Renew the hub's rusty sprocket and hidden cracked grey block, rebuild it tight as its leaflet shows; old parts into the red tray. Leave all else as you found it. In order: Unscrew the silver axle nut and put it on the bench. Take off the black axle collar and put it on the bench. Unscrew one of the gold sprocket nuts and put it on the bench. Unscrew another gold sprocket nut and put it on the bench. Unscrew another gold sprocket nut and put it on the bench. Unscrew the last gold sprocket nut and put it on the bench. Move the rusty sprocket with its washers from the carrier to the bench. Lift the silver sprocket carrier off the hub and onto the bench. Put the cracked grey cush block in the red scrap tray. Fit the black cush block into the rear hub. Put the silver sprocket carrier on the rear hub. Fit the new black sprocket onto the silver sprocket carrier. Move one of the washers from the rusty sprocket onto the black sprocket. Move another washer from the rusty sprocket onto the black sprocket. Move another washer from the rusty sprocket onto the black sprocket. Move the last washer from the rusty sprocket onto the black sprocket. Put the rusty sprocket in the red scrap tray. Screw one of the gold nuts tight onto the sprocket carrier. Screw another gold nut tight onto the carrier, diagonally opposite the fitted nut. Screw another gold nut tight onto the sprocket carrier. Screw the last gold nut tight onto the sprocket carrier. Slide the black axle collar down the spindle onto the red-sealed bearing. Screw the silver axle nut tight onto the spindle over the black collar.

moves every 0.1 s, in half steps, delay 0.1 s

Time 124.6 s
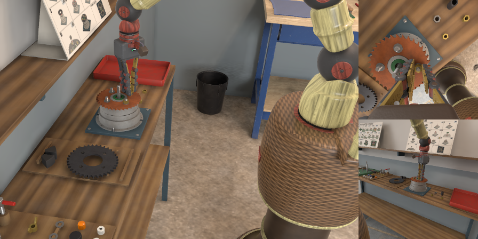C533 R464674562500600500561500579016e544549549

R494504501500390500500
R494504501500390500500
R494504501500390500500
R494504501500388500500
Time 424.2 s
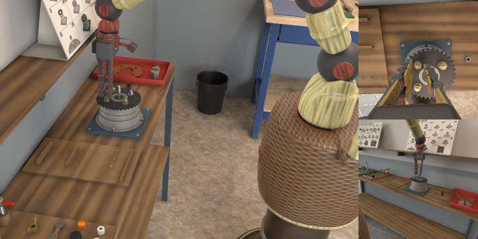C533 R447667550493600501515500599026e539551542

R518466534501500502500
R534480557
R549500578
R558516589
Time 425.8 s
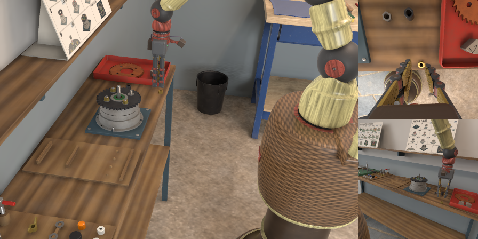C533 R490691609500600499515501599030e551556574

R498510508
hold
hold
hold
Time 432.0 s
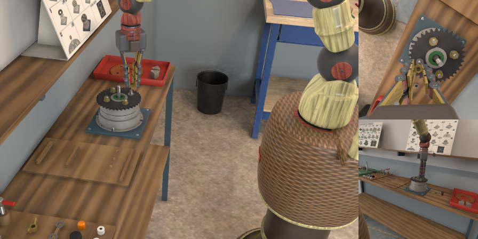C533 R465668562500600500406500465016e547546548

R497506502
hold
hold
R496506500500500500500
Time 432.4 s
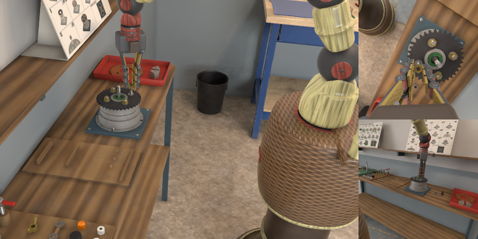C533 R465668561500600500406500465016e547546548

hold
hold
R495508503
R495512503
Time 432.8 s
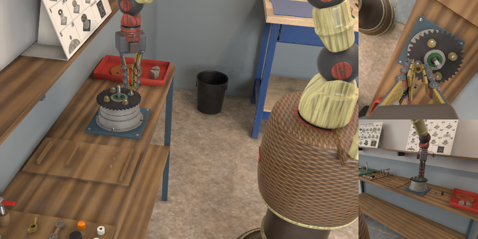C533 R465669561500600500406500465016e547546548

R497512502
R496512500
R496512500
R497514502
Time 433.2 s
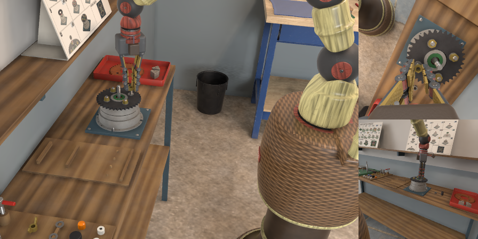C533 R465671561500600500406500465016e546547548

R495516503
R495520503
R495518503
R495510503
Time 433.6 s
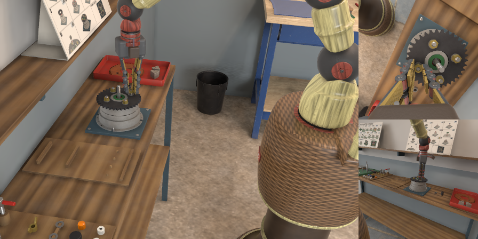C533 R465673561500600500406500465016e545548548

hold
R494508501
hold
hold
R494508501500546500500
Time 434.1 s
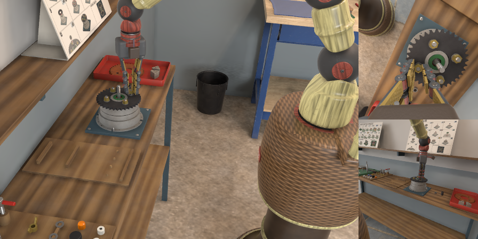C533 R465673561500600500406500465016e545548548

R494508501500592500500
R494508501500610500500
R495508503500612500500
R495508503498612501500
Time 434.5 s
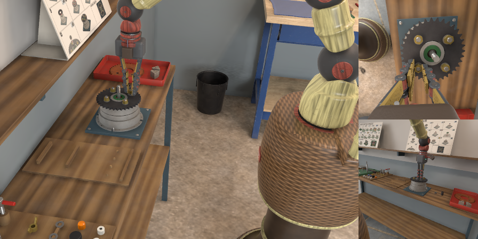C533 R465673561500600500407500538016e545548548

R495508503498614501500
R497508502500614500500
R496508500499612498500
R496508500499612498500
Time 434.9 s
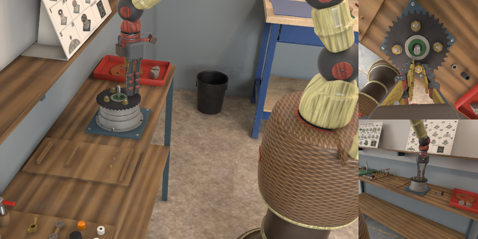C533 R465673561500600500476500597016e545548548

R497508502500612500500
R497508502500612500500
R496508500498612501500
R496508500498612501500
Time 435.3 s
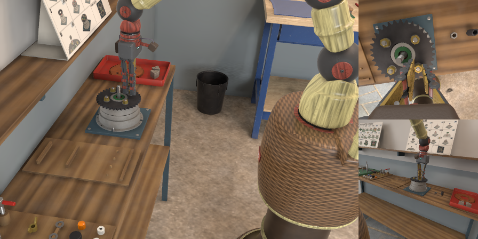C533 R465673561500600500547500588016e545548548

R496508500500614500500
R496508500500614500500
R496508500498612501500
R496508500498612501500
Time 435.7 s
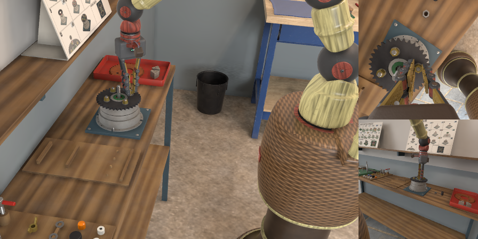C533 R465673561500600500597500524016e545548548

R496508500500612500500
R496508500499612498500
R496508500498606501500
R496508500498566501500
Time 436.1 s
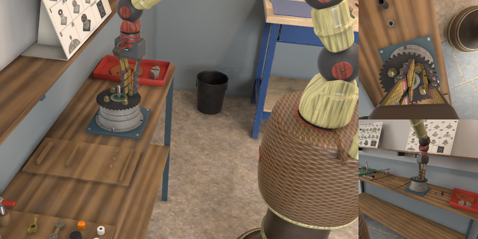C533 R465674561500600500584500445016e545548548

R496508500500524500500
hold
hold
R499504505
hold
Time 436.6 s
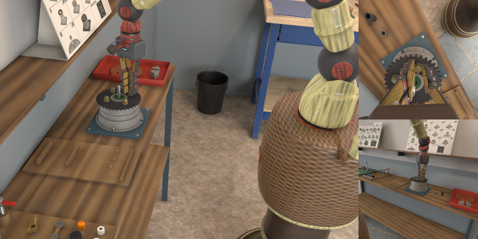C533 R465674561500600500578500437016e545548548

hold
hold
R500502504
R500502504500500500500
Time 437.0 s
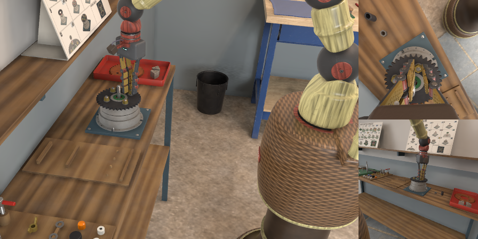C533 R465674561500600500578500437016e545548548

hold
hold
R498502504500500500510
R497504502499500498508
R494506501
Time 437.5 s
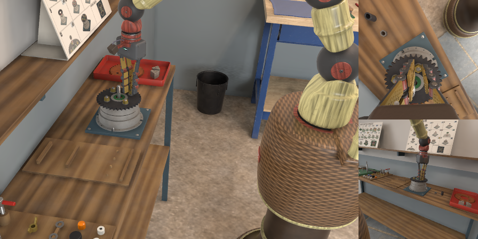C533 R465674562499600500578500437016e546548548

R493508500
R494508501502494499500
R494506501502454499500
R496504500499412498500
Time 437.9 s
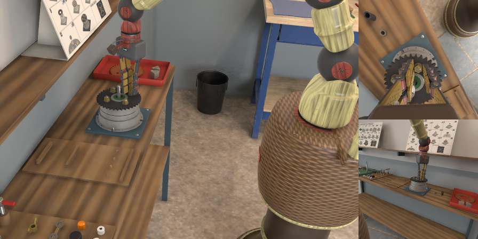C533 R465674561500600500586500449025e545548548

R498502501499394498500
R498504504500390500500
R498504504500388500500
R497504502500388500500
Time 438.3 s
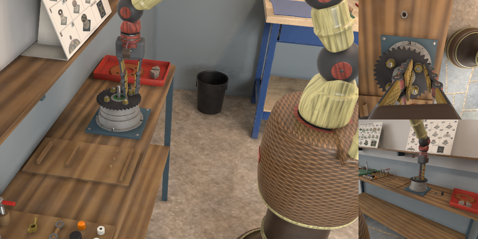C533 R465674561500600500598500518025e545548548

R497504502500390500500
R498504504499390498500
R496504505499390498500
R495504503500390500500
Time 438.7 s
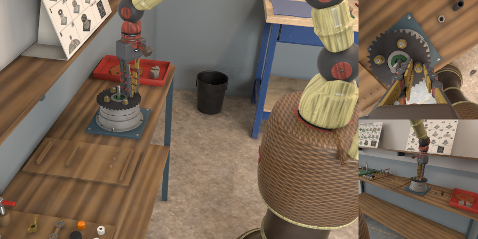C533 R466674561500600499553501585025e545548548

R497504502500388500500
R497504502502388499500
R496504505500390500500
R495504503500390500500
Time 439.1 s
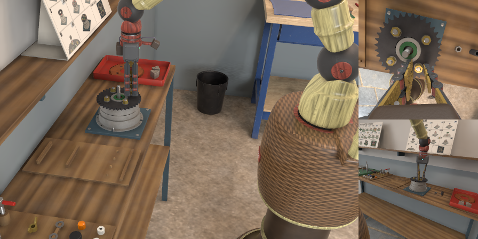C533 R465674561500600500462500593025e545548548

R495504503500390500500
R495504503500388500500
R495504503500388500500
R495504503502390499500
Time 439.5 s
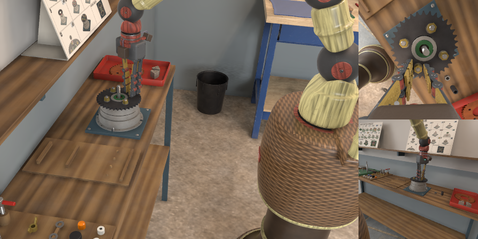C533 R465674562500600499410500543025e545548548

R495506503502390499500
R496506500500396500486
R497504502499436498500
R497504502499478498500
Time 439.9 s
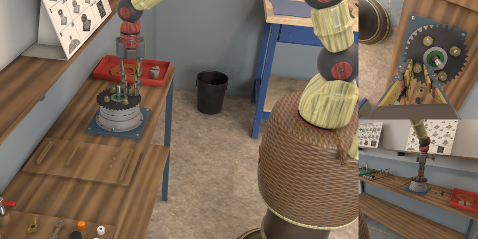C533 R465674561500600500405500468025e545548548

R495504503
R497504502500508500500
R494504501500548500500
R495504503500588500500
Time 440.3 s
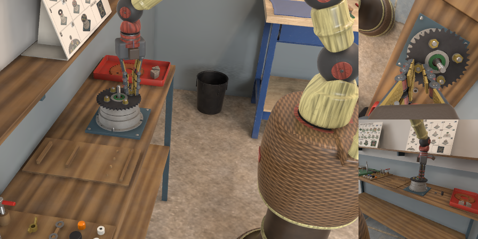C533 R465674562500600500404500471017e545548548

R495504503500608500493
R497504502500614500504
R496504500500614500500
R496504500500612500500
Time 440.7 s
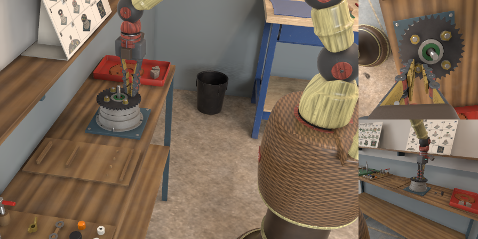C533 R465674562500600500412500548016e545548548

R496504500500612500500
R496504500500612500500
R496504500500610500500
R496504500500610500500
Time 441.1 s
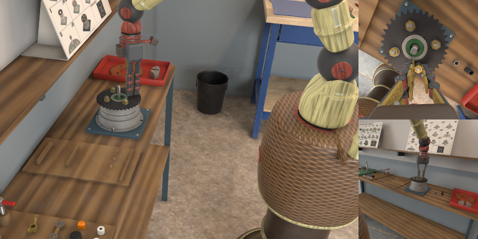C533 R466674562500600500477500597016e545548548

R496504500500612500500
R496504500500612500500
R496504500498612501500
R496504500498610501500
